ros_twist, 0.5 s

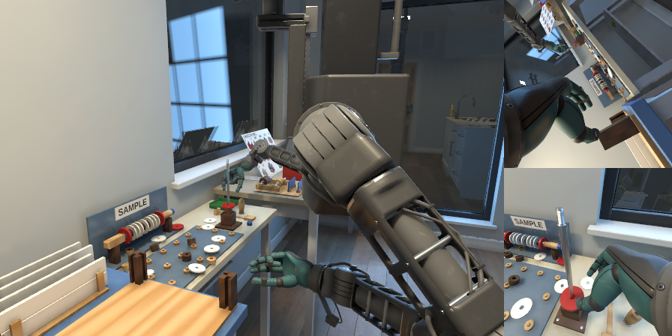R 385 -602 152, 14 47 -87, 95 -30 -1, 31, tips 15 15 124, 15 79 125, 6 43 74, -10 40 66. L 188 42 129, 97 23 -2, -23 97 -1, 45, tips 15 -17 124, 24 -77 126, 7 -77 125, -10 -40 66. Base. Camera 90 781 557, 14 -97 -22, -99 -15 0

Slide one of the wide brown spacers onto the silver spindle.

right_twist: {linear: {x: 0.054, y: 0.076, z: 0.219}, angular: {x: 0.00, y: 0.11, z: -0.40}}
right_gripper: {position: 0.031}
right_thumb: {thumb_x: 0.000, thumb_y: 0.000, thumb_z: 0.000}
right_index: {index_x: 0.000, index_y: 0.000, index_z: 0.000}
right_middle: {middle_x: 0.000, middle_y: 0.000, middle_z: 0.000}
right_ring: {ring_x: 0.000, ring_y: 0.000, ring_z: 0.000}
left_twist: {linear: {x: 0.000, y: 0.000, z: 0.000}, angular: {x: 0.00, y: 0.00, z: 0.00}}
left_gripper: {position: 0.045}
left_thumb: {thumb_x: 0.000, thumb_y: 0.000, thumb_z: 0.000}
left_index: {index_x: 0.000, index_y: 0.000, index_z: 0.000}
left_middle: {middle_x: 0.000, middle_y: 0.000, middle_z: 0.000}
left_ring: {ring_x: 0.000, ring_y: 0.000, ring_z: 0.000}
cmd_vel: {linear: {x: 0.000, y: 0.000}, angular: {z: 0.000}}
